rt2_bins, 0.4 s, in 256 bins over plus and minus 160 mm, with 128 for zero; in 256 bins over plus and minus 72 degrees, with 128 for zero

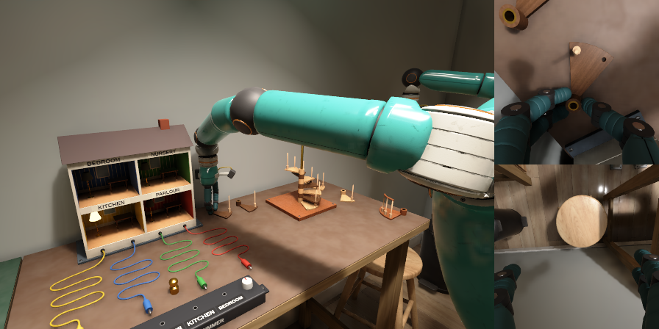R 498 -453 957, 0 0 -100, 0 100 0, 126, tips 0 -75 146, 12 74 147, -12 74 147. L 674 317 800, 1 0 -100, -82 57 -1, 12, tips 0 14 146, 12 -14 147, -12 -16 146. Base. Camera -67 642 1183, 81 -51 -29, -54 -84 -2

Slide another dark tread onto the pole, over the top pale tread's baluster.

0 128 128 128 128 128 128 0 128 128 128 128 128 128 128 128 128 128 127 140 128 128 128 255 128 124 127 128 128 127 128 130 127 128 128 128
